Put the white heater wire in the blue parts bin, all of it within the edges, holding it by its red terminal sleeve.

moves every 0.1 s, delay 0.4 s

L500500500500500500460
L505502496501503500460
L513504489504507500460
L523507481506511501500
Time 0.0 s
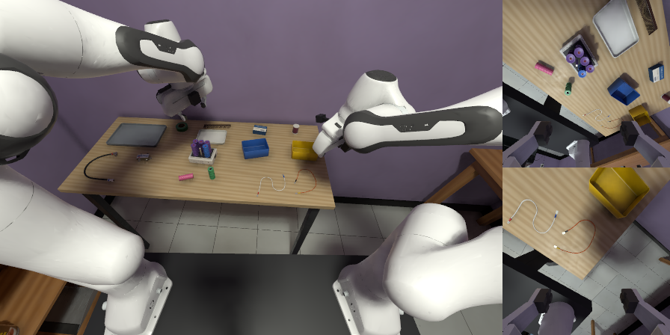C549 R568629386489599512584502555080e620535279 L443613419513599501566491575080e412530306

L531511474508515501460
L537515470509517502478
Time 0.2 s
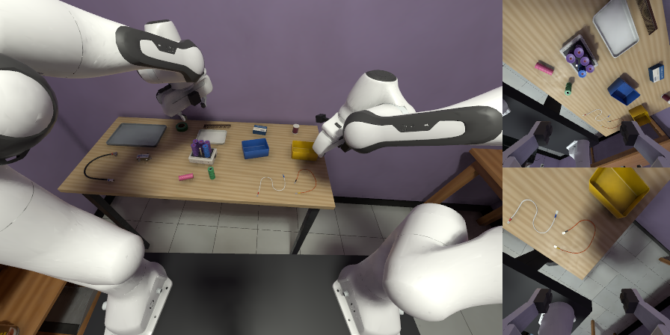C549 R568629386489599512584502555080e620535279 L443613419513599501566491575080e412530306

L540517467509517502500
L541519467508517502500
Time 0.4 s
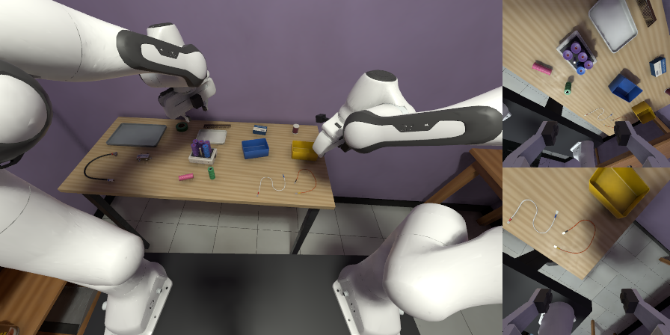C549 R568629386489599512584502555080e620535279 L447614416513599503571488570055e412530304

L540521467508516503500
L539524467509516503500
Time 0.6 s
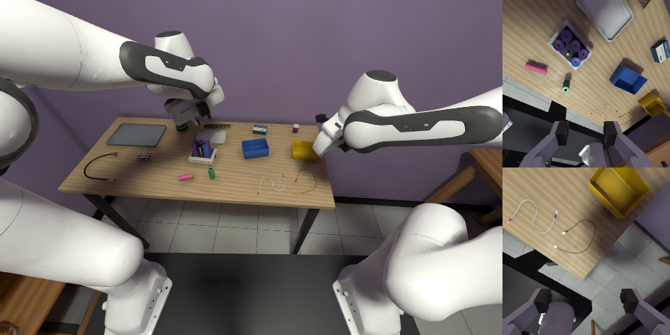C549 R568629386489599512584503555080e620535279 L455617410513599508579485559040e412529300

L539527468509517503500
L537531470508517504500
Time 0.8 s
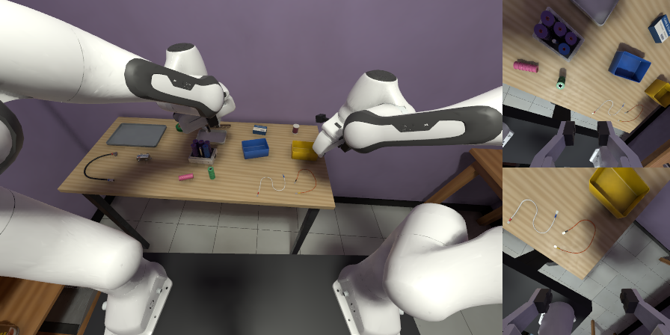C549 R568629386489599512584503555080e620535280 L464621403513598513587482547022e413529296

L535534471508516505500
L530535475508515504500
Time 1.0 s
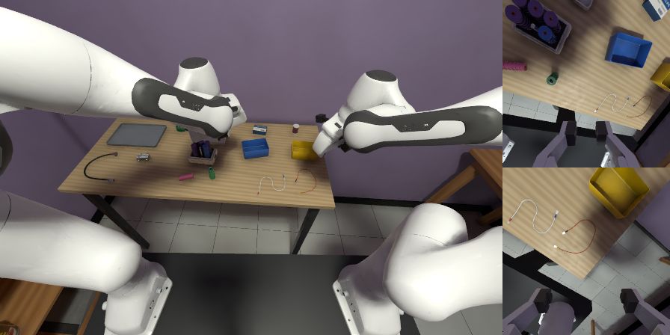C549 R568629386489599512584502555080e620535280 L473626395512598518592482535022e413529293

L525535480507514504500
L521535483506513504500
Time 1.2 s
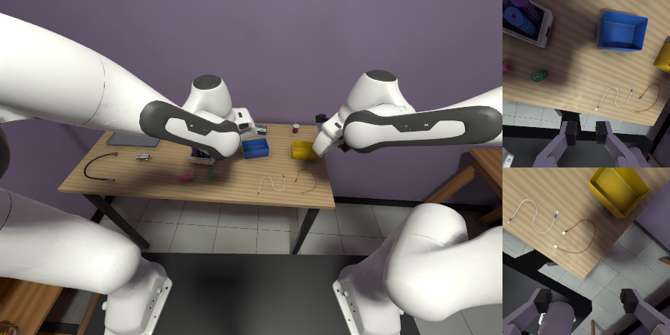C549 R568629386489599512584502555080e620535279 L482632389512597523596483521022e415529293

L517535486506512503500
L513535489505511503500
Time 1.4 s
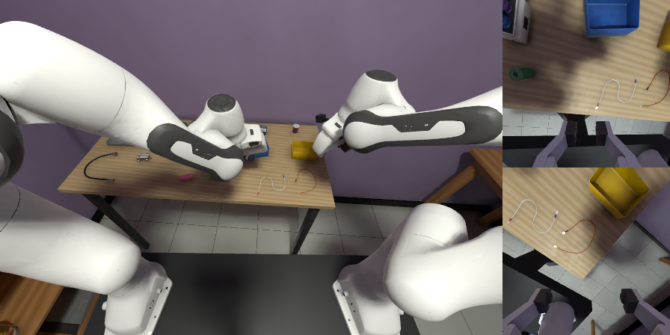C549 R568629386489599512584502555080e620535280 L489640382511595528599486508022e418529296

L511536492505510503500e519513531
L509539494505510504500e525516528
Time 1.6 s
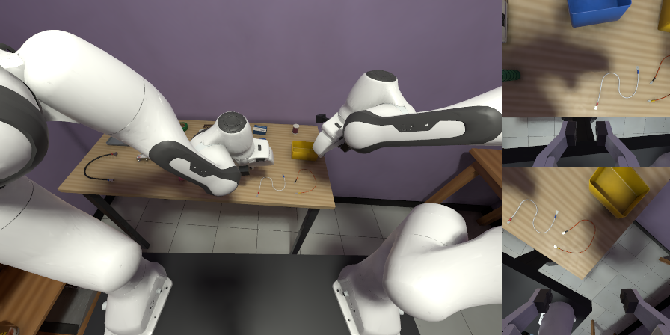C549 R568629386489599512584502555080e620535279 L493646379511595531599489499022e421530301

L506540496504509504500
L502532499503505502500
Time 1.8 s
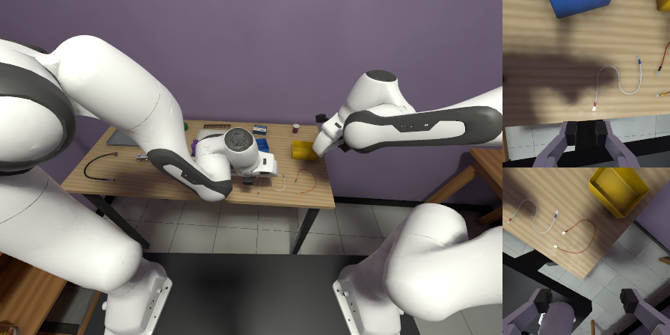C549 R568629386489599512584502555080e620535279 L498655375511593535599493487022e423532309

L501522500
L501511500
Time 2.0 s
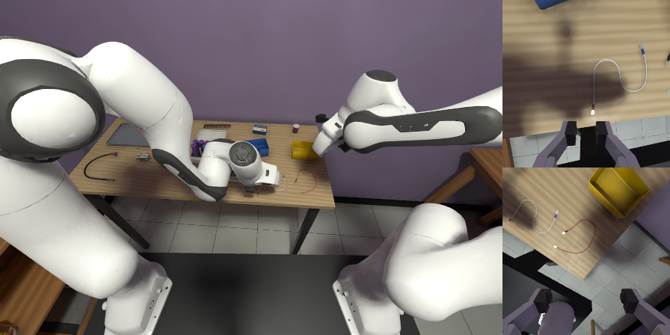C549 R568629386489599512584502555080e620535279 L500661373512592537598495481022e427535316

hold
hold
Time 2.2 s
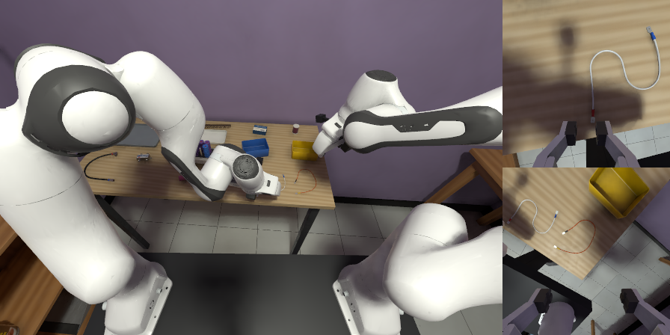C549 R568629386489599512584502555080e620535279 L502670372511591539597499474022e433539322

hold
L500500500
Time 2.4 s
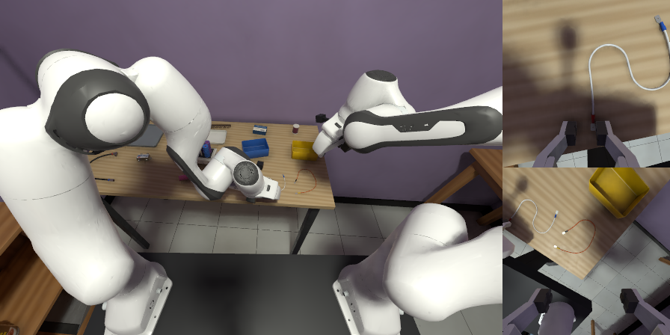C549 R568629386489599512584502555080e620535280 L502675372511591540596500473022e436542326

L502500500
L504500501499500500500
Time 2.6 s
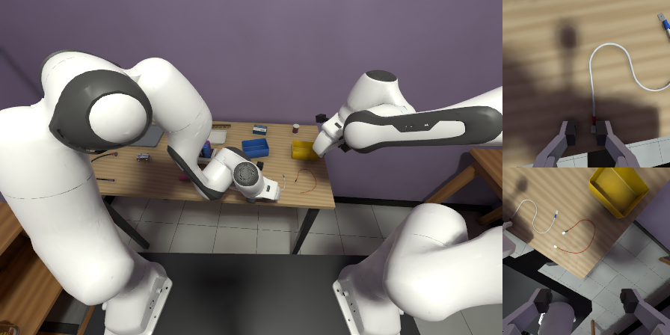C549 R568629386489599512584502555080e620535279 L502676372511591540596500473022e436542327

L505500502
L505500503
L504500503
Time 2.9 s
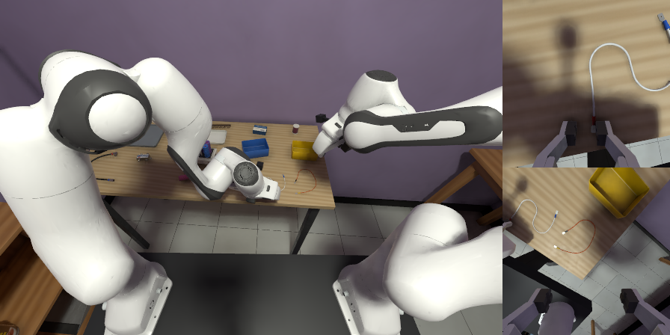C549 R568629386489599512584502555080e620535279 L502676372511591540596500473022e436542327

L503500503
L502501502
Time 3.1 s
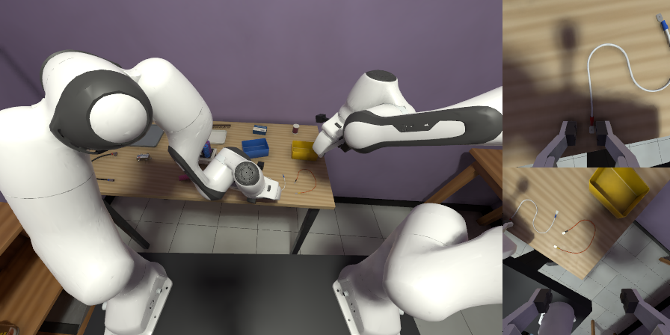C549 R568629386489599512584502555080e620535279 L503676372511591540596500473022e437542327

L501502501
L500502500
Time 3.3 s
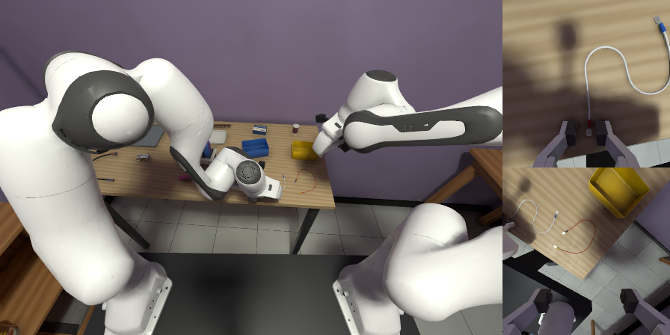C549 R568629386489599512584502555080e620535279 L504676373511591539596500473022e437543327

L500502500
L500502500
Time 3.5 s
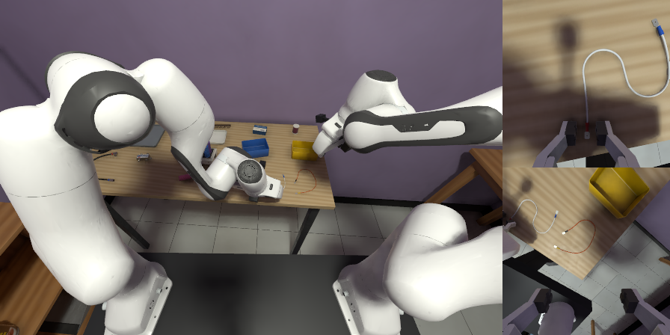C549 R568629386489599512584502555080e620535279 L504676373511591539596500473022e437543328

L500502500
L500502500
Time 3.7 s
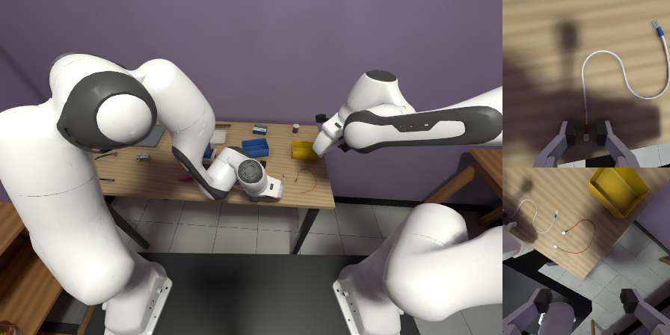C549 R568629386489599512584502555080e620535279 L505677374511591539596500473022e437543328

L500500500
hold
